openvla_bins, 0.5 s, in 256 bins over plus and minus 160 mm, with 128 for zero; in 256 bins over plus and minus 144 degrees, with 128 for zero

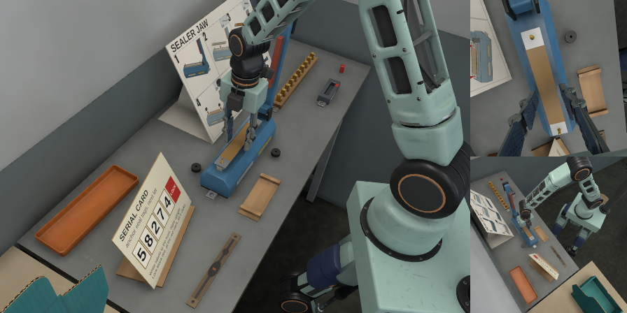R 8 -47 1066, -7 68 73, 87 40 -28, 44. Base. Camera 841, 8 -69 -72

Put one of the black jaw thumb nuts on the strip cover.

129 120 119 128 128 128 81 128 128 128
